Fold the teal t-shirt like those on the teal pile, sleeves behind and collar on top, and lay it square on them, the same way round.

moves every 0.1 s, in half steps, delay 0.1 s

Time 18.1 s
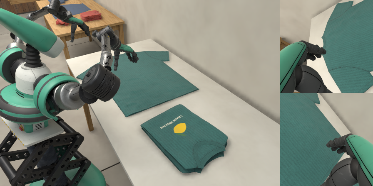C537 R475636496500600499567501574096t515488623i521606624m504606625r487607622l472604602e466594392 L409620554501600500432500426096t515512623i521394624m504394625r487393622l472396602e319606567

hold
B497502498
B490506491
R497498499 B480512482
B470518472
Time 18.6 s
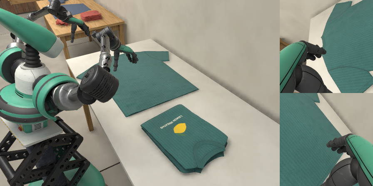C537 R473636492499600499568501573096t515488623i521606624m504606625r487607622l472604602e461594389 L408621553500600500431500428096t515512623i521394624m504394625r487393622l472396602e318606567

B461524464
L492496497 B454529458
B449532454
B447534451
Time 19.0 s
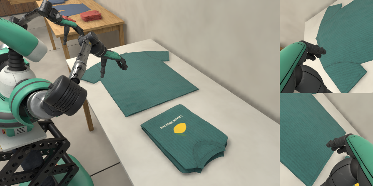C537 R456636474500600499576501565096t515488623i521606624m504606625r487607622l472604602e434594373 L399620541501600500423500436096t515512623i521394624m504394625r487393622l472396602e311606565

B447534450
B448533452
B452530456
B458527461
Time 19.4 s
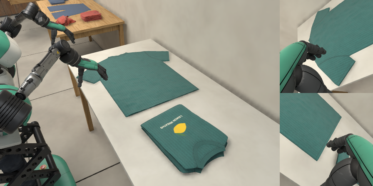C537 R434636455500600500584500554096t515488623i521606624m504606625r487607622l472604602e399594357 L386620529501600500415501447096t515512623i521394624m504394625r487393622l472396602e303606565

B466522468
B474516477
B485509486
hold
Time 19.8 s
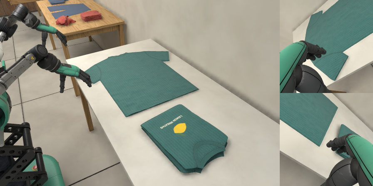C537 R421635447500600500588500548096t515488623i521606624m504606625r487607622l472604602e380594352 L379620524501600500412501453096t515512623i521394624m504394625r487393622l472396602e299606565

hold
hold
hold
hold
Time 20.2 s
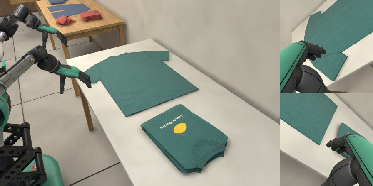C537 R423636446499600500588501548096t515488623i521606624m504606625r487607622l472604602e380594352 L380620524500600500412500453096t515512623i521394624m504394625r487393622l472396602e300606565

hold
hold
hold
hold
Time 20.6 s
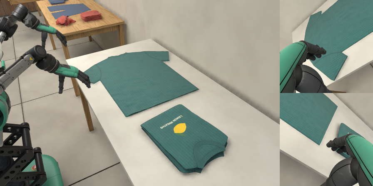C537 R422636446500600500588501548096t515488623i521606624m504606625r487607622l472604602e379594352 L380620524501600500412500453096t515512623i521394624m504394625r487393622l472396602e299606565

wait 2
R501498497
R506496493502504499500
R515492485504508498500
R524486475506512500500e492510486
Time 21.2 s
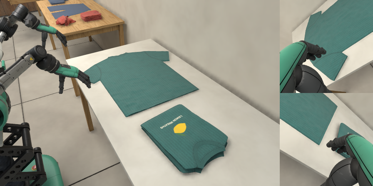C537 R423635446500600500589500546096t515488623i521606624m504606625r487607622l472604602e379595351 L380620524501600500412500453096t515512623i521394624m504394625r487393622l472396602e299606565

R533482465506514500500e488514481
R540478455510518498500e486520478
R545478446511522500500e487528473
R550478438513526501500e488534471
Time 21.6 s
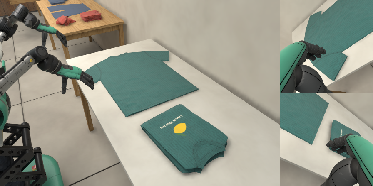C537 R430632438501600506593497536096t515488623i521606624m504606625r487607622l472604602e377599346 L380620524501600500412500453096t515512623i521394624m504394625r487393622l472396602e299606565

R553482430516528502500e488540471
R553484426516528502500e489546470
R554490421517528504500e493550473
R554500421518528507500e498556475
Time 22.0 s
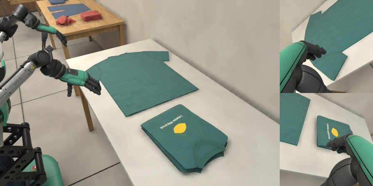C537 R440628425501599517598496518096t515488623i521606624m504606625r487607622l472604602e375609340 L380620524501600500412500453096t515512623i521394624m504394625r487393622l472396602e299606565

R553510426519528509500e502560480
R551520435520526511500
R549528447518524512500e520564496
R548534460514520513500e527562502
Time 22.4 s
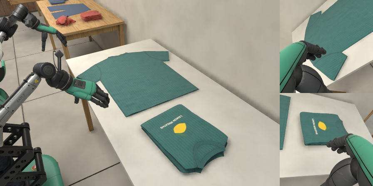C537 R451630411499595531600501499096t515488623i521606624m504606625r487607622l472604602e377622337 L380620524501600500412500453096t515512623i521394624m504394625r487393622l472396602e299606565

R546540474513516514500e535556511
R542544491511512515500e541554520
R541544509507510517500e551554528
R539536525502506514500e554538536
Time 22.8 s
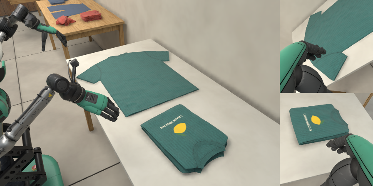C537 R460638408493591540599513489096t515488623i521606624m504606625r487607622l472604602e385633341 L380620524501600500412500453096t515512623i521394624m504394625r487393622l472396602e299606565

R536528539498504512500e555520542
R533524547494502511500e554508547
R531514552490502508500e555502553
R527504554487500505500e551488554
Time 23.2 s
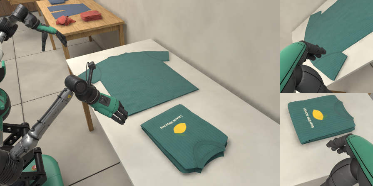C537 R467644415485591539597521487096t515488623i521606624m504606625r487607622l472604602e396636350 L380620524501600500412500453096t515512623i521394624m504394625r487393622l472396602e299606565

R522496552483502501500e543478551
R518486549480502498500e539468551
R517478545479502496500e535464552
R518472538478504494500e530462550
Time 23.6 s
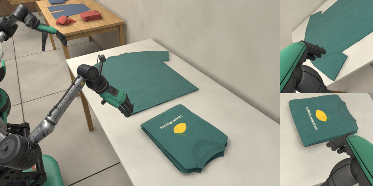C537 R472643425485595528596520483096t515488623i521606624m504606625r487607622l472604602e404630361 L380620524501600500412500453096t515512623i521394624m504394625r487393622l472396602e299606565

R515466531479506491500e520456542
R511464521479506491500e513452536
R511458515480506489500e509454533
R508460510480508489500e509462531
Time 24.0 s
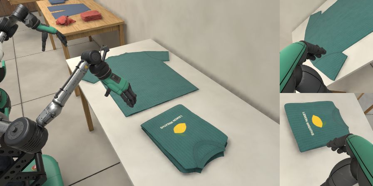C537 R475636430490599514597513477096t515488623i521606624m504606625r487607622l472604602e408621369 L380620524501600500412500453096t515512623i521394624m504394625r487393622l472396602e299606565

R508464508483508490500e503466527
R506466504488508492500e500466522
R504472500491506493500e497472512
R502480499491504495500
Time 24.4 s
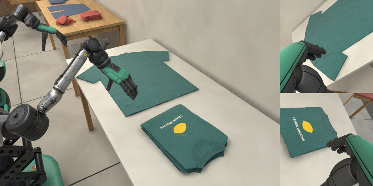C537 R477629431497600503596503471096t515488623i521606624m504606625r487607622l472604602e408614373 L380620524501600500412500453096t515512623i521394624m504394625r487393622l472396602e299606565

R503484501494502496500
R500492500
hold
hold
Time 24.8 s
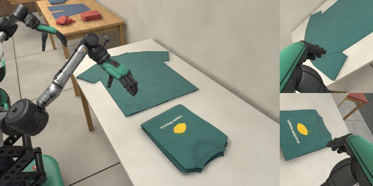C537 R477627431500600500595500470096t515488623i521606624m504606625r487607622l472604602e408613375 L380620524501600500412500453096t515512623i521394624m504394625r487393622l472396602e299606565

hold
R501510508500496500500t500501500i500499500m500499500r500499500l500499500 L501512508t500499500i500501500m500501500r500501500l500501500
R501522517500492500500t500506501i500494501m500493500r500493500l500495503 L505524517t500494501i500506501m500507500r500507500l500505503
R499532524500488500500t500511501i500489501m500488500r500488500l500492504 L508536525t500489501i500511501m500512500r500512500l500508504
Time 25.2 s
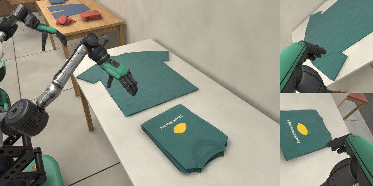C537 R477628432500600500596500471096t515489623i521604625m504606625r487606622l472603603e408614375 L380622524501600500412500453096t515511623i521396625m504394625r488394622l472397603e299608566

R499536529500484500500t500515501i500486501m500488500r500488500 L510540528t500485501i500514501m500512500r500512500
R501542532500482500500t500513500i500488500m500488500r500488500l501493503 L510548535t500487500i500512500m500512500r500512500l501507503
R500546537500480500500t500512500i500489500m500488500r500488500l501494503 L512554538t500488500i500511500m500512500r500512500l501506503
R501552543500478500500t500512500i500489500m500488500r500488500l500490503e504512500 L513560542t500489500i500511500m500512500r500512500l500510503
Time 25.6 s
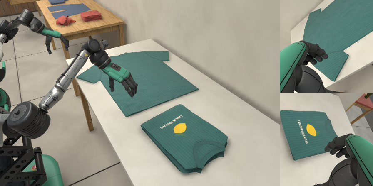C537 R477636438500600500598500482069t515505624i521588626m504590625r488590622l472595607e409617375 L382630531500600500412500453069t515495624i521412626m504410625r488410622l472405607e295613568

R502558545500476500500t500506500i500495500m500490500r500494500l500491502 L514564544t500494500i500505500m500505500r500505500l500509502
R502560547502474499500t500504500i500495500m500495500r500495500l500490500 L516568548t500496500i500504500m500505500r500504500l500504500e479528507
R501562549502472499500t500503500i500497500m500497500r500496500 L516570549t500493500i500503500m500502500l500503499
R499562550502472499500t500506500i500495500r500497500 L515572552500500500500t500499500i500502500l499495498
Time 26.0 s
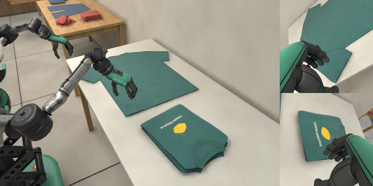C537 R477648447500600500600500499051t515513624i521580626m504579625r488581622l473580611e410620376 L386644540500600500412500453053t515487624i521420626m504419625r488418622l473418611e291620570

R499566550500474500500t500501500i500498500l499504499 L515574552t500495500i500504500m500502500r500501500l499500498
R502566551500474500500t500504500i500497500m500498500l500501500 L517572551t500502500i500499500m500501500l499499499
R502564551500474500500t500499500i500501500m500499500 L516572549i500499500l500503500
R500562548501474497500 L516570549
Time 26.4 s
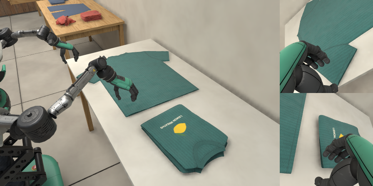C537 R478661458500600500598501518044t515517624i521576626m504577625r488579622l472582609e412625379 L389658550500600499412500453047t515484624i521422626m504421625r488420622l472417609e288626571

R500558546501474497500m500501500l500499500 L514566548
R501554543500476500500 L514560544
R501550539500478500500 L513558540e498510501
R501546534500482500500 L513552536
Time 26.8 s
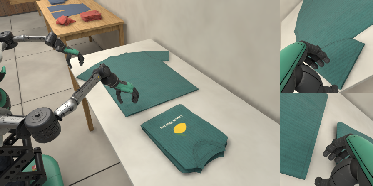C537 R478673467500600500594500535047t515516624i521578626m504578625r488579622l473580609e414630383 L392672560500600499412500453049t515485624i521421626m504421625r488420622l473418609e288629571

R500540530502484499500e504510516 L509544533
R500532526502486499500 L508536525
R500526522500488500500 L507530521
R500516511 L503518512
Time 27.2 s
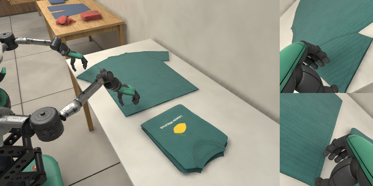C537 R478680473500600500589500545047t515516624i521578626m504578625r488579622l472580609e415632387 L394681566500600500412500453050t515485624i521421626m504421625r488420622l473418609e288631572

R500506504
hold
hold
hold
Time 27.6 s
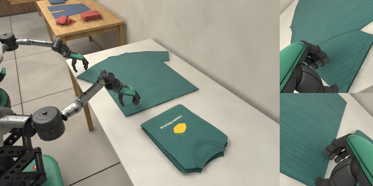C537 R478682474500600500589500546047t515516624i521578626m504578625r488579622l472580609e415633387 L394682567500600500412500453050t515485624i521421626m504421625r488420622l473418609e288632572

hold
R500504500 L500504500
R500508500 L503508501
R500512500500498500500 L503512501501500502500
R499512498 L503510501
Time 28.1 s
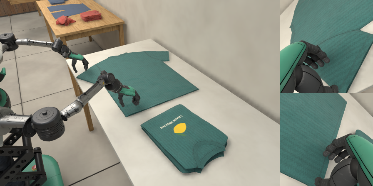C537 R478683474500600500589500546047t515516624i521578626m504578625r488579622l472580609e415633387 L395683567500600500412500453050t515485624i521421626m504421625r488420622l473418609e289632572

R499512498 L501510502
R499510498 L501510502
R500510500 L501512502
R500510500 L503512501
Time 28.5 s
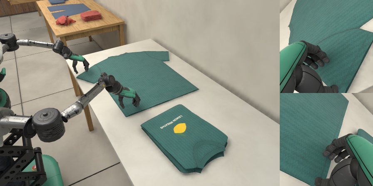C537 R478686474500600500588500547047t515516624i521578626m504578625r488579622l472580609e415634387 L395686568500600500412500453050t515485624i521421626m504421625r488420622l473418609e289632572

R500512500 L503512501
R500512500 L501510502
R499512498 L501510502
R499510498502500499500 L501510502
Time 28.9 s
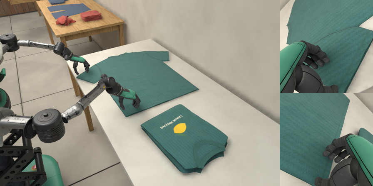C537 R478688474500600500588500547047t515516624i521578626m504578625r488579622l472580609e415635387 L395688568499600500412500453050t515485624i521421626m504421625r488420622l473418609e290633572

R499510498 L503512501
R500510500 L503512501
R500510500 L500512500
R500508500 L500508500
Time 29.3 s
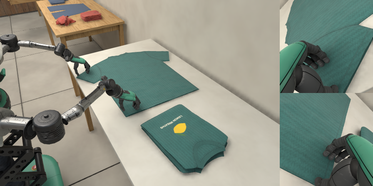C537 R478690473500600501588500547047t515516624i521578626m504578625r488579622l472580609e415636387 L396691568500600500412500453050t515485624i521421626m504421625r488420622l473418609e290634572

hold
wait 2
R498500501
R498502501 L498502501
R500506500 L498504501
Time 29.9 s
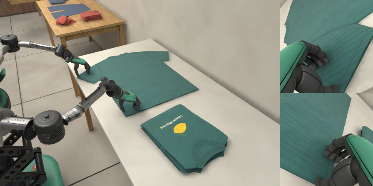C537 R478691473500600501588500547047t515516624i521578626m504578625r488579622l472580609e415637387 L396691568500600500412500453050t515485624i521421626m504421625r488420622l473418609e290634572

R500506500 L500506500
R500506500 L500506500
R500506500 L500508500
R500506500 L500508500
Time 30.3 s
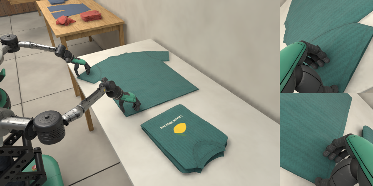C537 R478693474500600501588500547047t515516624i521578626m504578625r488579622l472580609e415637387 L396693569500600500412500453049t515485624i521421626m504421625r488420622l473418609e290634572

R500506500 L500508500
R500506500 Lm500499500
R500508500
R500508500 L497508499
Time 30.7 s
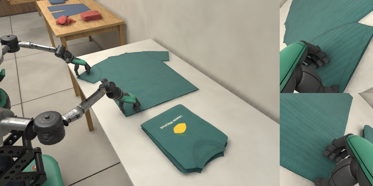C537 R478694473500600501588499547047t515516624i521578626m504578625r488579622l472580609e415638387 L396693569500600500412501453049t515485624i521422625m504421625r488420622l473418609e290634572

R500510500
hold
R500510500498500501500 Li500499500
L500508500m500499501
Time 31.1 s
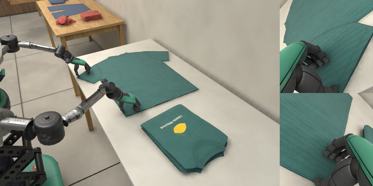C537 R478694473501600501588499547047t515516624i521578626m504578625r488579622l472580609e415638387 L396693569501600501412501453050t515485624i521421625m504421625r488420622l473418609e290634572

hold
Lt500501500i501499500
Rt500502500i500498500m500498500r500498500l500498500 Lt500499500i500501500m500501500r500502500l500501500
R500508500t500505500i500495500m500495500r500495500l500495500 Lt500495500i500505500m500505500r500505500l500504500
Rr500495500l500495500 Lr500505500
Rt500505500i500495500m500495500r500495500l500495500 Li500505500m500505500r500505500l500504500
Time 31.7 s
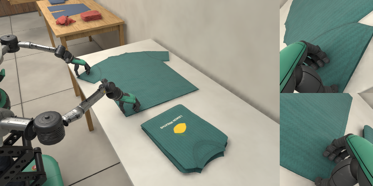C537 R478694474501600501588499547043t515518624i521576626m504575625r488575622l472577609e415638387 L396693569501600501412501453046t515483624i521422625m504423625r488423622l473421609e290635572

Rt500504500i500494500m500495500r500495500l500495500 Lt500496500i500505500m500505500r500505500l500504500
Rt500504500m500495500r500495500l500495500 Lt500496500i500505500m500505500r500505500l500504500
Rt500505500i500494500m500495500r500495500l500495500 Lt500496500i500505500m500505500r500505500l500504500
Rt500505500i500494500m500495500r500495500l500495500 Lt500495500i500505500m500505500r500505500l500504500
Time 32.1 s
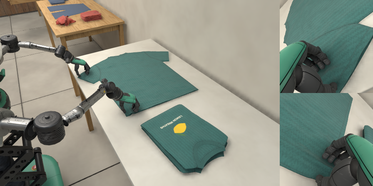C537 R478694474501600501588499547033t515522625i521570626m504570625r488569622l472570609e415638387 L396693569501600500412501453036t515479625i521427625m504429625r488430622l472426609e290635572

Rt500505500i500494500m500495500r500495500l500495500 Lt500495500i500505500m500505500r500505500l500505500
Rt500505500i500493500m500495500r500495500l500495500 Lt500495500i500505500m500505500r500505500l500505500
Rt500505500i500493500m500495500r500495500l500495500 Lt500495500i500505500m500505500r500505500l500505500
Rt500506500i500493500m500495500r500495500l500495500 Lt500495500i500505500m500505500r500505500l500505500
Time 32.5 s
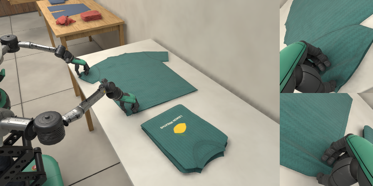C537 R478694474501600501588499547021t515527625i521564626m504564625r488562622l472564609e415638387 L396693569501600500412501453026t515474625i521432625m504434625r488436622l472432609e290634572

Rt500506500i500492499m500495500r500494500l500495500 Lt500495500i500505500m500505500r500505500l500505500
Rt500506500i500492499m500495500r500494500l500495500 Lt500495500i500505500m500505500r500505500l500506500
Rt500506500i500492499m500495500r500494500l500495500 Lt500494500i500506500m500505500r500505500l500506500
Rt500507500i500493500m500495500r500494500l501495500 Lt500494500i500506500m500505500r500505500l500506500
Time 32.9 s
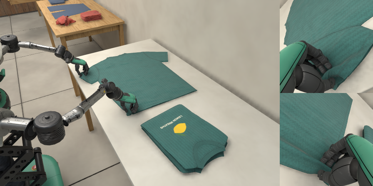C537 R478694474501600501588499547010t515533625i521557626m504558625r488555622l472557609e415638387 L396693569500600500412501453014t515468625i521438626m504440625r488442622l472439609e290634572

Rt500508499i500493499m500495500r500494500l501495500 Lt500494500i500506500m500505500r500505500l500506500
Rt500509499i500492498m500494500r500494500l500495500 Lt500494500i500506500m500505500r500505500l500506500
Rt500509499i500493498m500494500l500495500 Lt500494500i500506500m500505500r500506500l501506500
Rt501504499i500497499m500494499l500496500 Lt500493500i500507500m500506500r500506500l501506500
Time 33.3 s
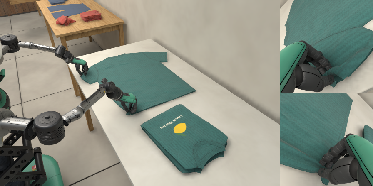C537 R478694474501600501588499547002t514536626i522553626m504553626r488548622l472551609e415638387 L396693569501600500412501453002t515462625i521445626m504445626r488449622l472447610e290634572

Rt501509498i499495499m500497499 Lt500492499i500507499m500506499
Rt502523492i498488496m500494497 Lt500492499i500508498m500506499
R499508498t504536484i498482492m501491495 Lt500492497i500506498m500503498
Rt505541479i498477489m501489493 Lt502477492i499513495m500507497
